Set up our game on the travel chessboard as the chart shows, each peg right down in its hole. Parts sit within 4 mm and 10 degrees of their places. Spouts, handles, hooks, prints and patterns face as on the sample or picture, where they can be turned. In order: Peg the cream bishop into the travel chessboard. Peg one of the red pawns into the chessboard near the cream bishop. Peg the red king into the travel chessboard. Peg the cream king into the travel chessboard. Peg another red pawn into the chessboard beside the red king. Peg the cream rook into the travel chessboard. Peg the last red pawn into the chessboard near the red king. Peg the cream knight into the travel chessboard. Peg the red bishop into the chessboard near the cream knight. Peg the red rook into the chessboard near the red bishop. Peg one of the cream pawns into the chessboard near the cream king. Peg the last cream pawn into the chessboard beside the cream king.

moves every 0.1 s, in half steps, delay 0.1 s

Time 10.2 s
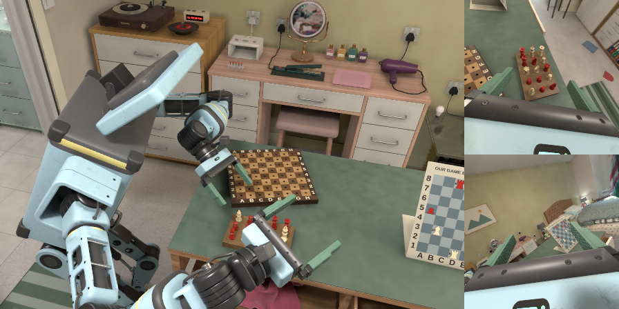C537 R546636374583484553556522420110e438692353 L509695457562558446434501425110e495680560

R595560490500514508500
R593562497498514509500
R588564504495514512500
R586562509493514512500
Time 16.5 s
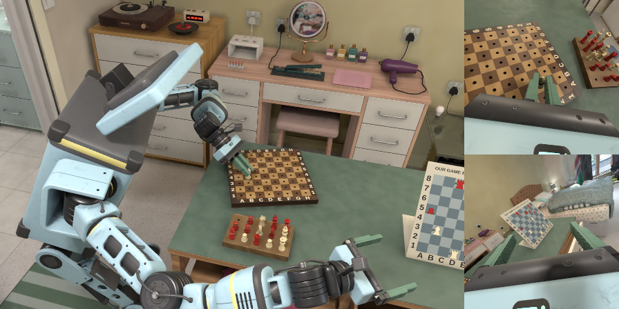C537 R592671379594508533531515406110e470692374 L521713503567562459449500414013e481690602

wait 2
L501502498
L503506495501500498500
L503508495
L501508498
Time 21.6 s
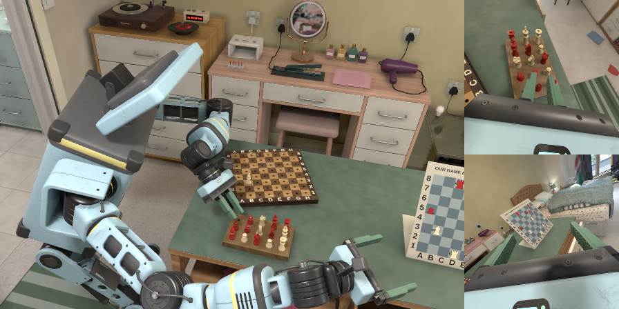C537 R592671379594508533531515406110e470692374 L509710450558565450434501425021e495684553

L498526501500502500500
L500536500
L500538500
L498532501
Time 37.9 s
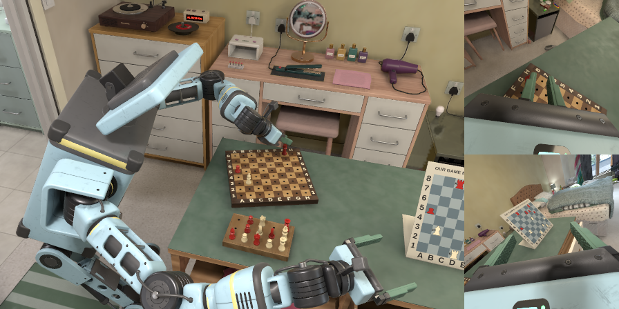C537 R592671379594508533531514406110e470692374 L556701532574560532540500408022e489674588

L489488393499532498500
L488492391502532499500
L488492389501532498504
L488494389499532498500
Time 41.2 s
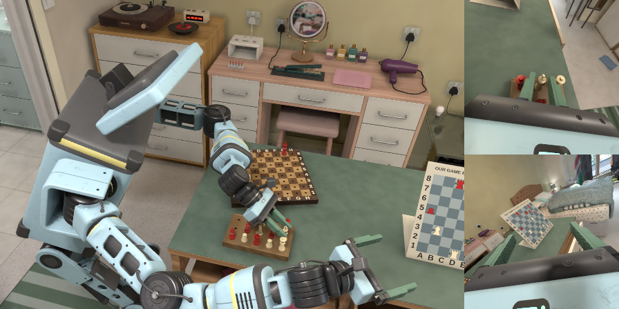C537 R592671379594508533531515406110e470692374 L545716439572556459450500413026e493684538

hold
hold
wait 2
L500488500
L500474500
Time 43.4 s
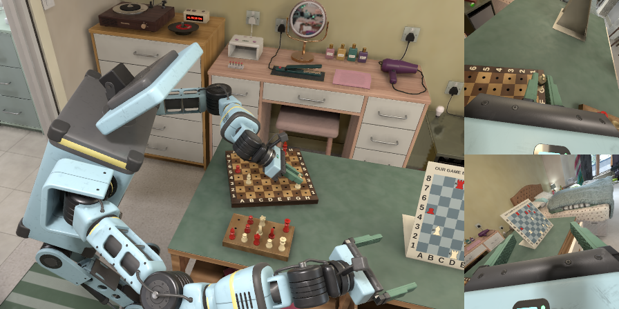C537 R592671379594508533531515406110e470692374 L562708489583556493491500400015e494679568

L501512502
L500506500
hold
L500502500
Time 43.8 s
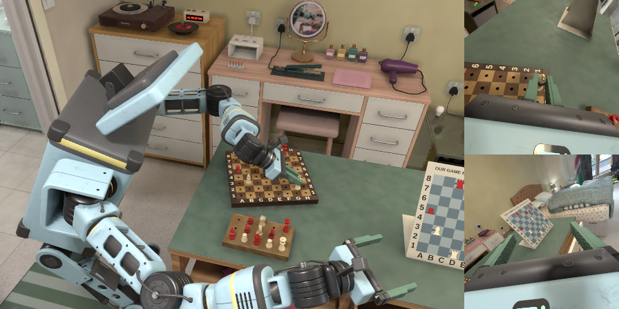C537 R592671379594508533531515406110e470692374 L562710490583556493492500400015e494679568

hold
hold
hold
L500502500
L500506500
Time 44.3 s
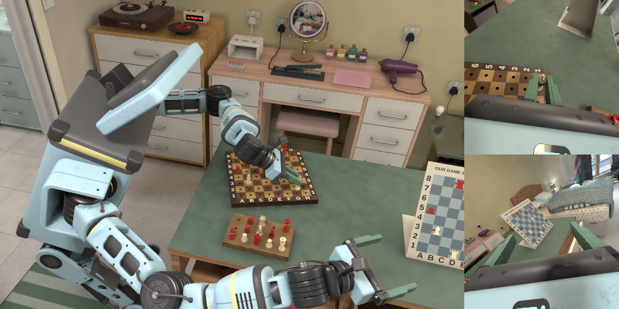C537 R592671379594508533531515406110e470692374 L562710490583556493492500400015e494680568

L500510500
L500510500
L500508500
L500508500
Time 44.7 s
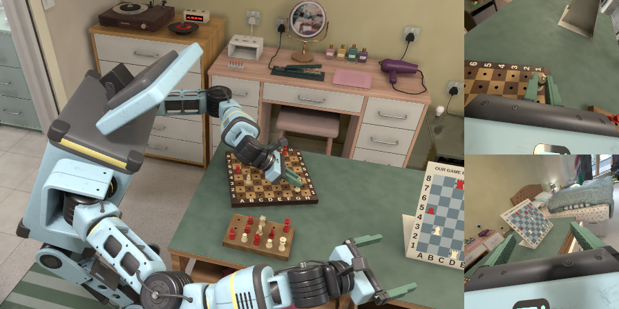C537 R592671379594508533531515406110e470692374 L562712490583556493492500400015e494681568

L500510500
L500510500
L500510500
L502510501
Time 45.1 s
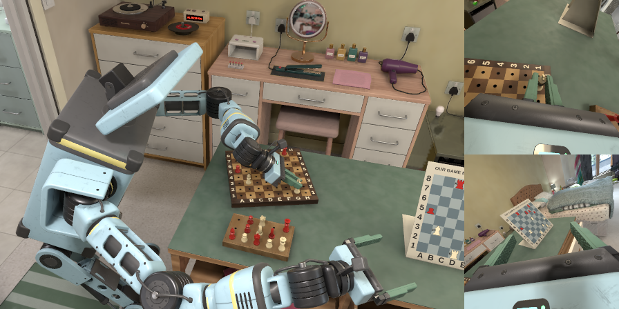C537 R592671379594508533531515406110e470692374 L562714489583556493491500400015e494682568

L502512501
L501512502
L501512502
L501514502
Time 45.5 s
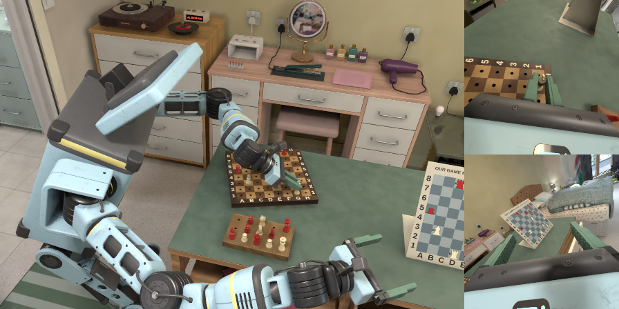C537 R592671379594508533531514406110e470692374 L562715489583555493491500400015e494683568

L501516502
hold
hold
L502510501
L502504501501500504510
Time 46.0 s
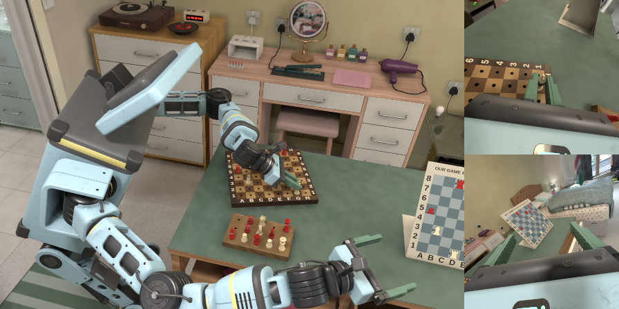C537 R592671379594508533531515406110e470692374 L562715489583555493491500400015e494683568

L501502502501500502507
hold
hold
L499496498
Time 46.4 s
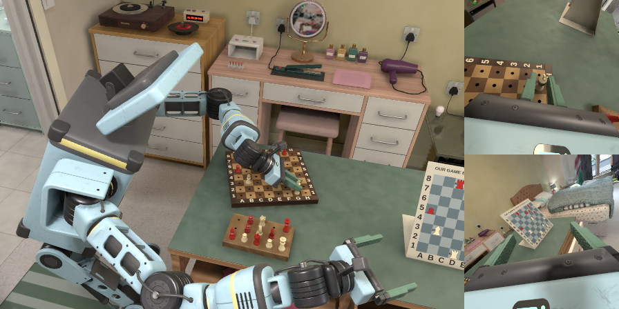C537 R592671379594508533532515406110e470692374 L562716490583556493491500400022e494683568

L502486499
L502472499
L500458500
L497450497e501468496
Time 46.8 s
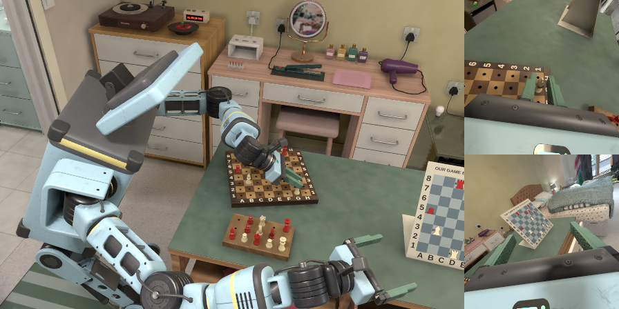C537 R592671379594508533531514406110e470692374 L562710490583556493491500400022e494680568

L486454487500504500500e499468498
L472466473500510500500
L454478453498518501500
L436488435500524500500
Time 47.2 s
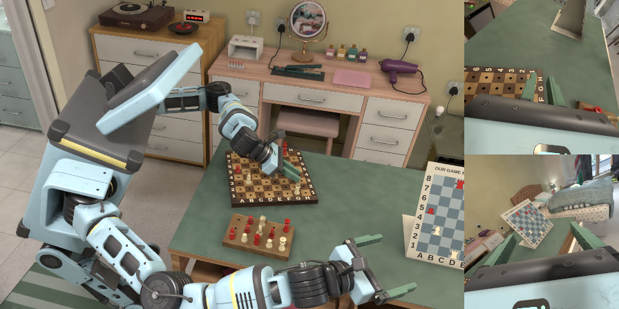C537 R592671379594508533531514406110e470692374 L556702484582556486484500401022e494675567

L427496425500526500500
L422502420500528500500
L420506421500530500500e502498470
L420510421500530500500e502496468
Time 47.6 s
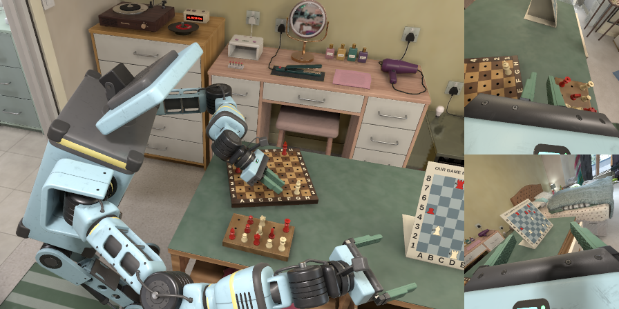C537 R592671379594508533531515406110e470692374 L541702469578556472466500406022e495675563

L422512422501530502500
L428516427501528502500
L440518440500522500500
L452520453500518500500
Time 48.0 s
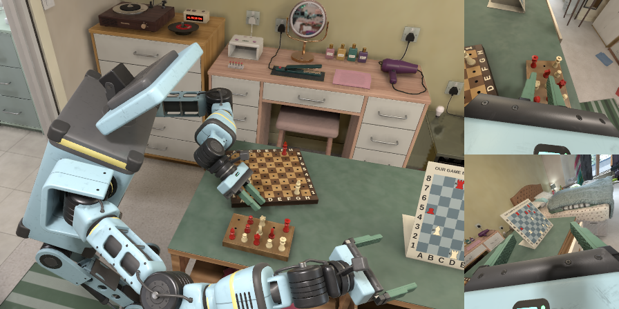C537 R592671379594508533531515406110e470692374 L523705451569556455445501416022e495677554

L469520471500512500500
L486518485
L495512495500502500500
L499506498
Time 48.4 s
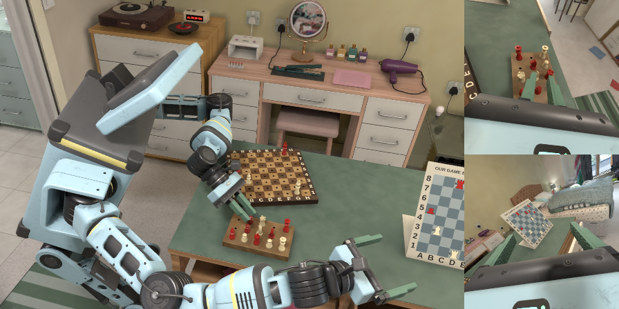C537 R592671379594508533531514406110e470692374 L518709447567556451441501419022e495679551

hold
hold
hold
L500514500
L498528501
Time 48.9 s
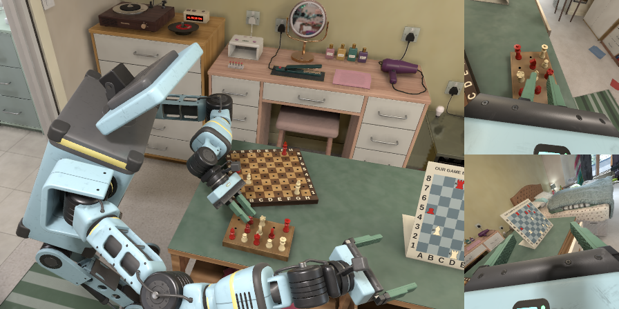C537 R592671379594508533531515406110e470692374 L518710447567556451440501420022e495680551

L498538501500502500500e500516500
L498540501
L500530500
L500520500
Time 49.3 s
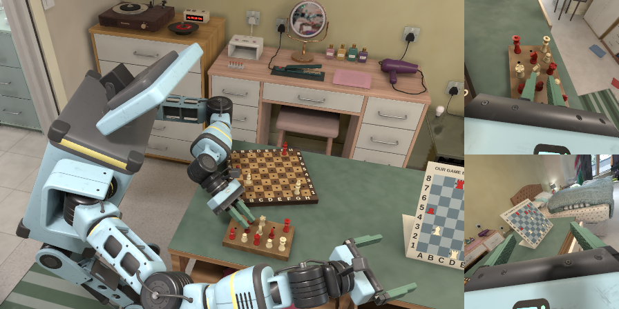C537 R592671379594508533531515406110e470692374 L518718447566556450440501420022e495684551

L500510500
L500504500
hold
L500500500500500500478
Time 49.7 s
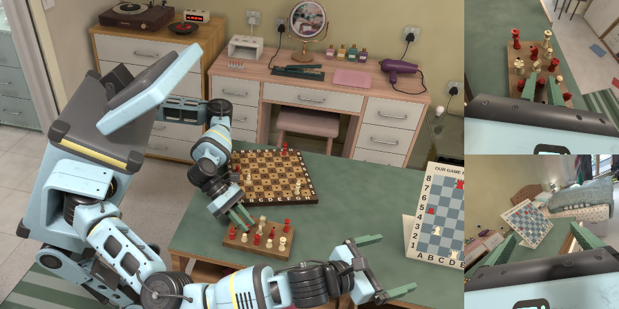C537 R592671379594508533531514406110e470692374 L518719447566556450440501420022e495685551

hold
hold
hold
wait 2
L500486500
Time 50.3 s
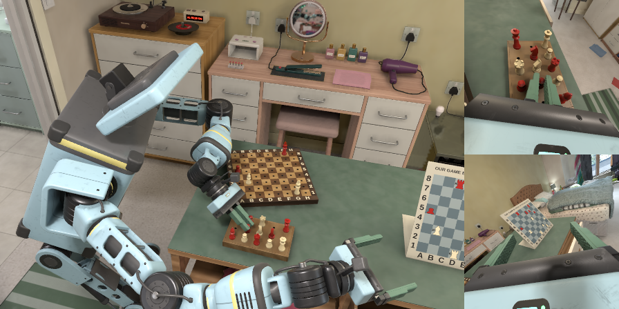C537 R592671379594508533531515406110e470692374 L518719447566556450440501420012e495685551

L501470502
L505452511500498500500
L509442524500496500500e502460520
L518444551500494500500
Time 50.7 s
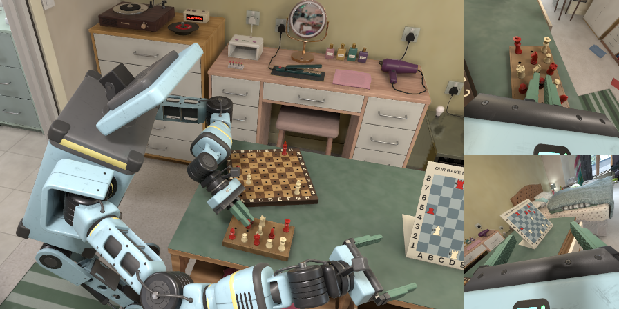C537 R592671378594508533531515406110e470692374 L519713448567556451440501420012e495682552

L528454577500492500500
L535470596500488500500
L539486603500488500500e489488586
L539496603500488500500
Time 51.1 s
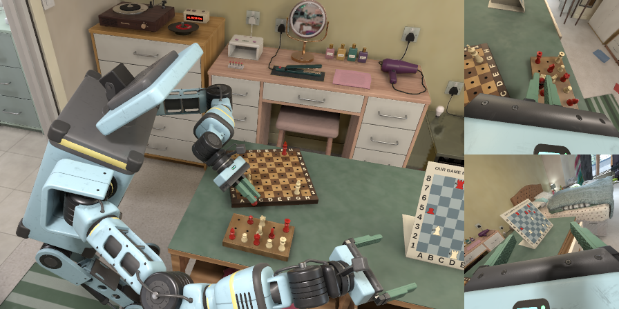C537 R592671379594508533532515406110e470692374 L525703466570556456446501416012e494675571

L540502605500486500500
L539510608501486502500e474508586
L538512606500488500500e468504586
L538512606500488500500
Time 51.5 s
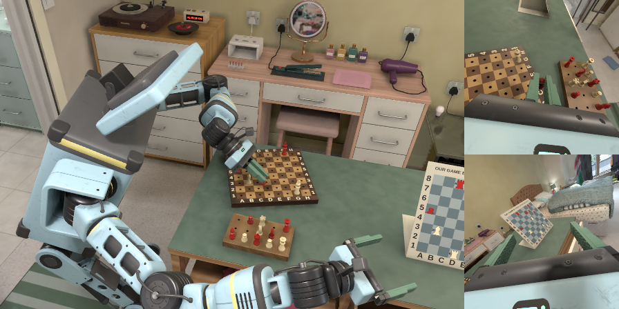C537 R592671379594508533531515406110e470692374 L533704487573556462454500411012e490676586

L538514606500486500500
L537518604500486500500
L539518603500488500500e456506566
L536518600500488500500e457502560
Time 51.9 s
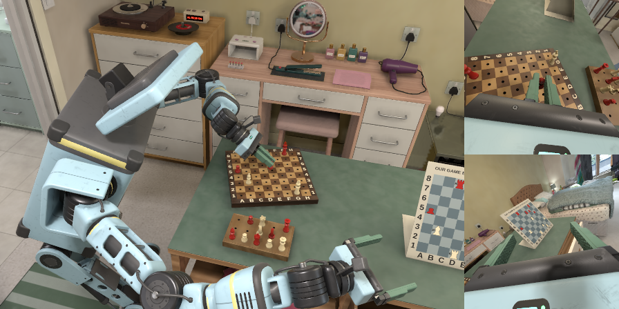C537 R592671379594508533531515406110e470692374 L542707510577556469463500407012e481679603

L533520595500488500500e458508551
L528520579502490499500
L523518560500494500500
L512522536500496500500
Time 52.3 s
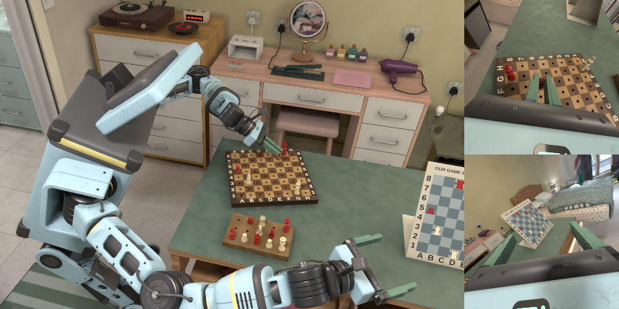C537 R592670379594508533531514406110e469692374 L550711532579556476471501404012e471681616

L505518517
L502512506
L502506501
hold
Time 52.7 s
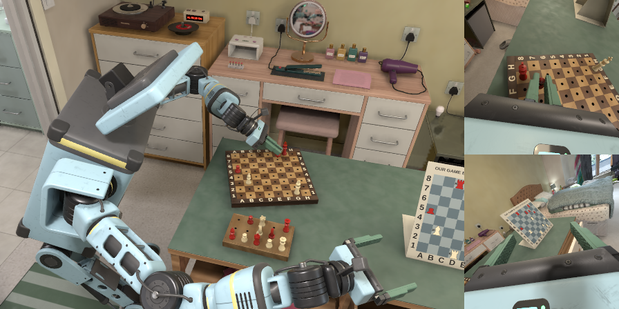C537 R592671379594508533531515406110e470692374 L551715536580556477472500404012e470683617

hold
hold
L500502500
L500506500
L500510500
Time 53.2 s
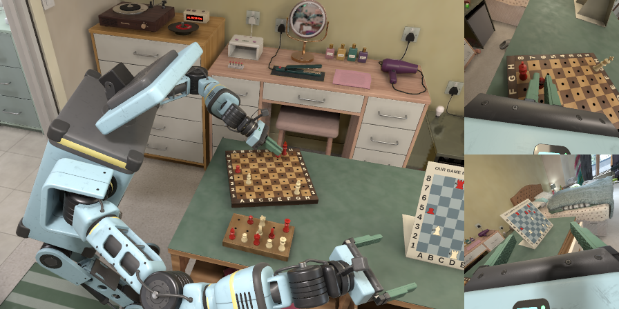C537 R592671379594508533531515406110e470692374 L551716536580556477472500404012e470683616

L502510499
L502510499
L500510500
L501512502
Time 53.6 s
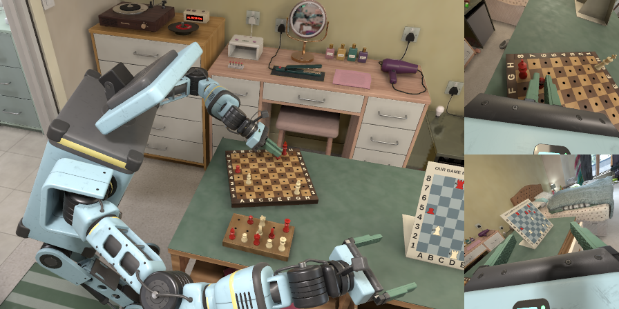C537 R592671379594508533531514406110e470692374 L551717535580556477472500404012e470684616

L502512501
L501512502
L501512502
L501512502
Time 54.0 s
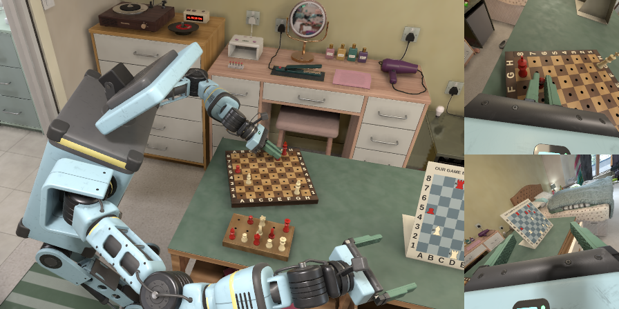C537 R592671378594508533531515406110e470692374 L551719535580556477472500404012e470686616

L502516501
L502518501
hold
hold
L501512502e502494499
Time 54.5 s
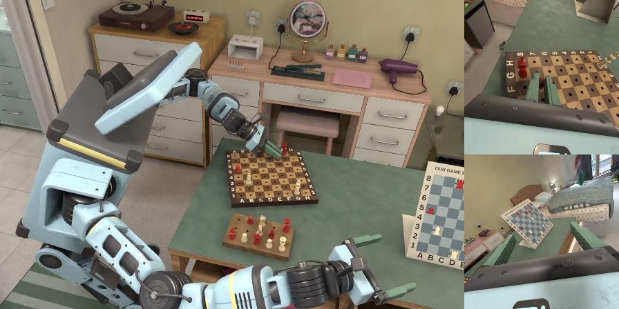C537 R592671378594508533531515406110e470692374 L551719535580555477472500404012e470686616

L502506501501498504510
L502504501501498504508
L502496499
hold
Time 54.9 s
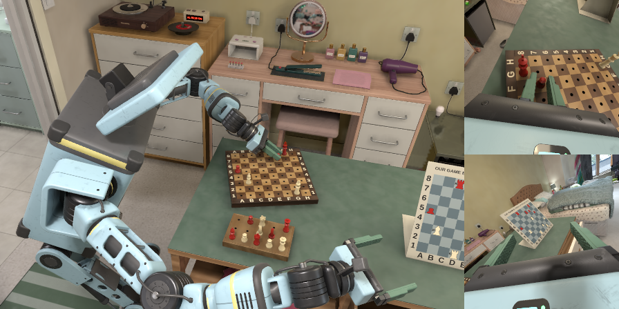C537 R593671379594508533532515406110e470692374 L552720536579557478473500404020e470685616

L498496499
L499486498
L501472498500502500500
L496456487500506500500
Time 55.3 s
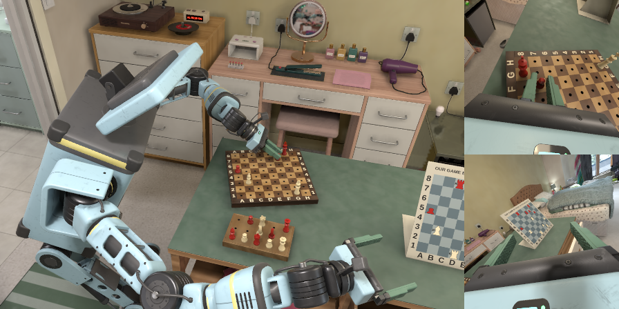C537 R592671379594508533531514406110e470692374 L551717535579556478473500404020e470683616

L492444473500512500500
L488444449500522500500e513464486
L482456430501530502500
L479468419501534502500
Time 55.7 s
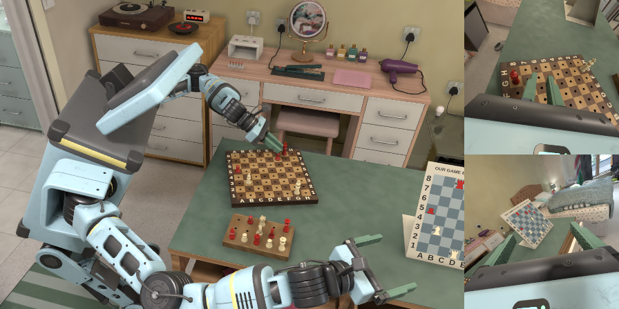C537 R592671379594508533531514406110e470692374 L550707529577557470464501407020e472678615

L478480413501536502500
L478488413500538500500
L478496415500538500500e526490466
L478500415501536502500e527490463
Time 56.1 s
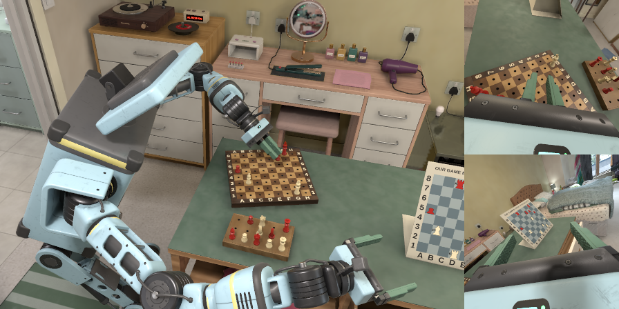C537 R592671379594508533531515406110e470692374 L545702510565558451440501420020e477676609

L478502413501536502507e529492456
L478504413500538500500
L478506415502536499500
L476510415502536499500
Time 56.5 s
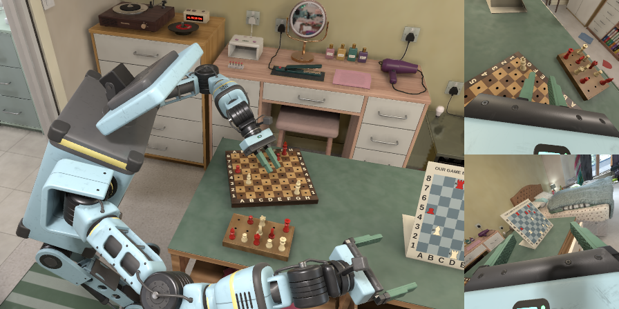C537 R592671379594508533531514406110e470692374 L539703489546559434417501444027e485674596

L476508415500536500500
L478508415502536499500
L479510417502536499500
L478514421502536499500e522520429
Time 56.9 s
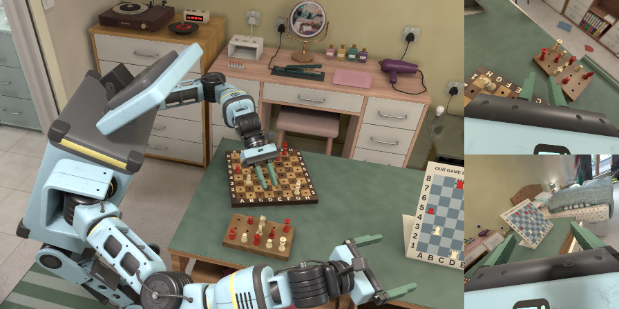C537 R592671379594508533531514406110e470692374 L533705470525561425405501469027e491678582

L479516427502532499500e517520433
L483514440500526500500
L488516456500520500500
L492518473501512498500
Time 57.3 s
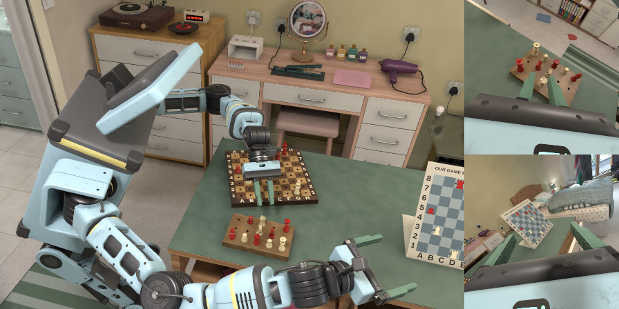C537 R592671378594508533531515406110e470692374 L529708456509561422401501489027e494681571

L496518487
L499512496500502500500
L500506500
hold
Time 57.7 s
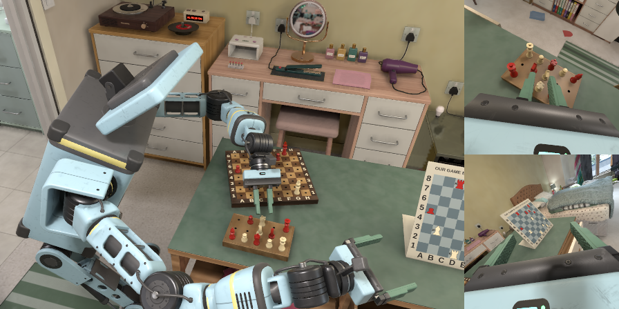C537 R592671379594508533531515406110e470692374 L528711452504562421400501496027e494684567

hold
hold
L498510501
L496520501501502502500
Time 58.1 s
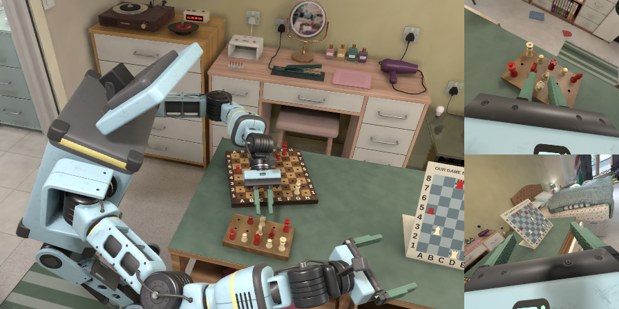C537 R592671379594508533531515406110e470692374 L528712452504562421400501496027e494685567

L496526499
L499526498
L500522500
L500516500
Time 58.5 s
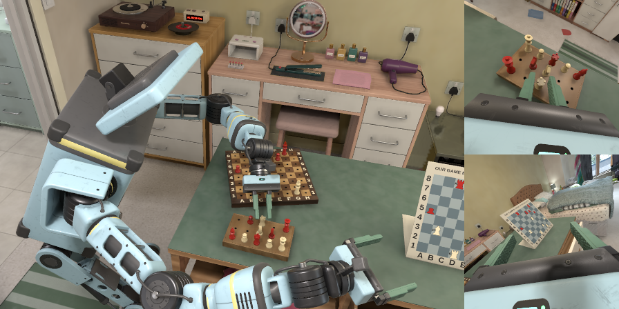C537 R592671379594508533531515406110e470692374 L528718452503562422400500497027e494688567

hold
L500502500
L500500500500500500474
hold
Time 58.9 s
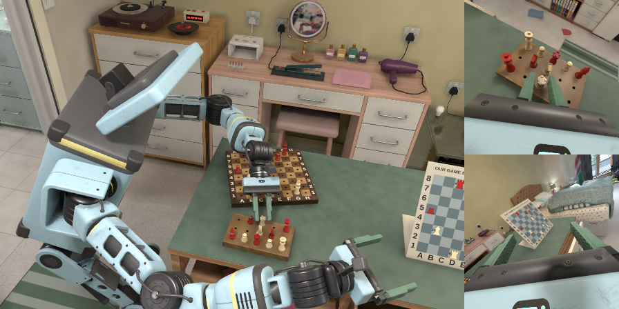C537 R592671379594508533531515406110e470692374 L528719452503562421400500497018e494689567

hold
hold
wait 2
L500486500
L501474502
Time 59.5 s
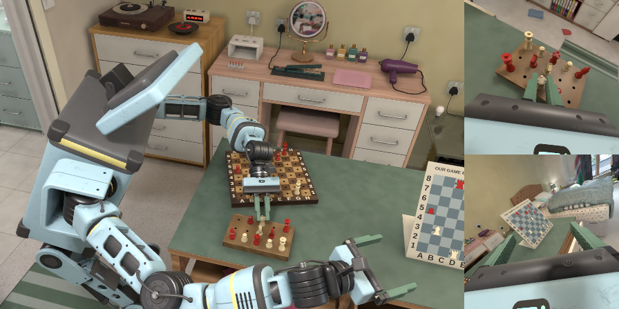C537 R592671379594508533531515406110e470692374 L528718452503562421400500497017e494688567

L502466506500494500500
L503468512500486500500
L505474519500478500500
L507480525500470500500
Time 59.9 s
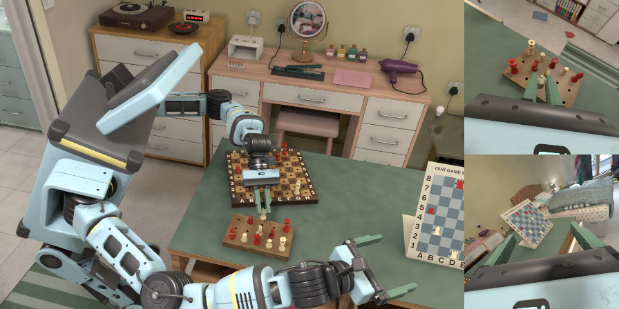C537 R592671379594508533532515406110e470692374 L528712454509562422401501489017e494684569

L508484527498466501500
L509488531498464501500
L509494533501462502500
L509498531501462502500e494472516
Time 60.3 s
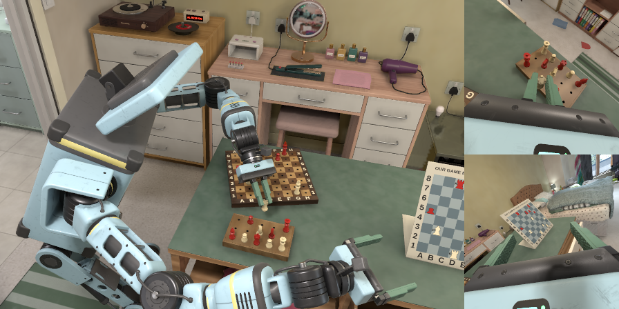C537 R592671379594508533532515406110e470692374 L531709462532561428409501460017e493674577

L509500531501462502500
L509498533501462502500
L511498532500462500500
L511502532500462500500
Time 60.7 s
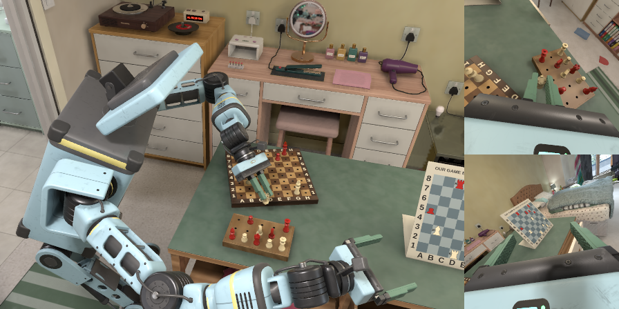C537 R592671379594508533532514406110e470692374 L533708469552561440424501435017e492672579

L509504533501460502500
L509504533501462502500
L509504533500462500500e503496487
L509504533500462500500e503494482
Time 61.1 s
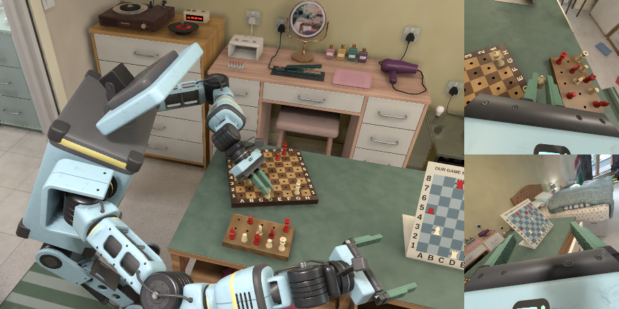C537 R592671379594508533531514406110e470692374 L535709476567561458446500416017e492673577

L509504533500462500500e504496478
L509508531500462500500e505500480
L509508531502462499500e505500474
L508510529502466501500e504498478
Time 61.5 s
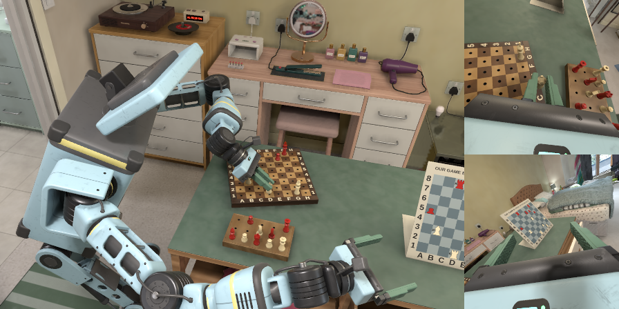C537 R592671379594508533531514406110e470692374 L537710483577561479473500404017e493672573

L507510525500472500500e503502482
L505512519500478500500
L503514512500486500500
L502516506500492500500
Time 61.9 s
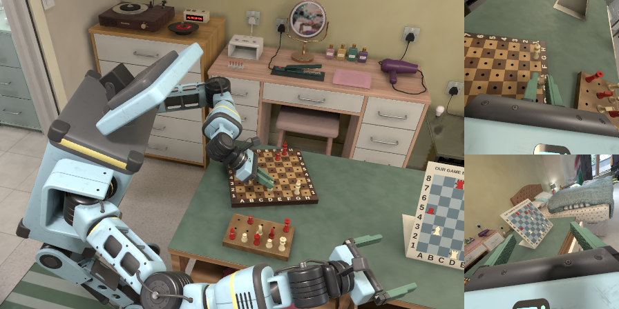C537 R592671379594508533531515406110e470692374 L539712487579560491489500401017e494673570

L501512502
L500506500
hold
L500502500
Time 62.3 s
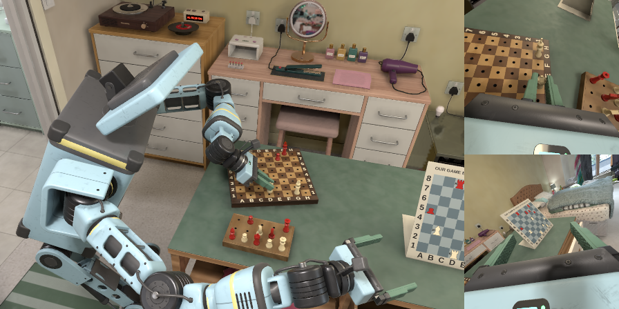C537 R592671379594508533531515406110e470692374 L539714488579560493491500400017e494674570

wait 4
L499502502
L499504502
L501508502
L500512500
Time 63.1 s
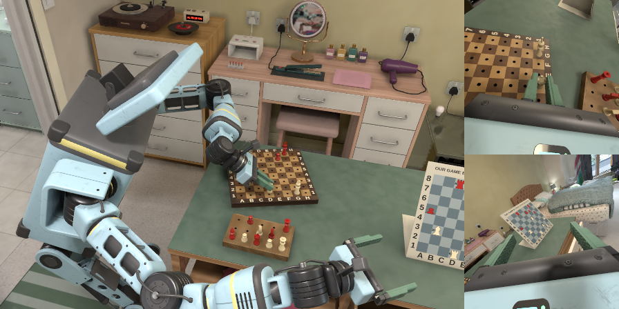C537 R592671379594508533531515406110e470692374 L539715488579560493491500400017e494675570

L500512500
L500514500
L501516502
L501516502
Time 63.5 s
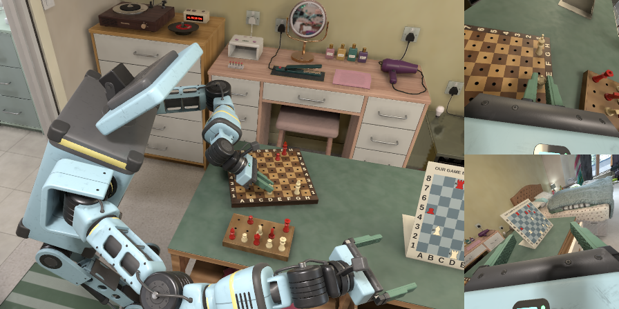C537 R592671379594508533531515406110e470692374 L539717488580560493491500400017e494677570

L501514502
L501516502
hold
hold
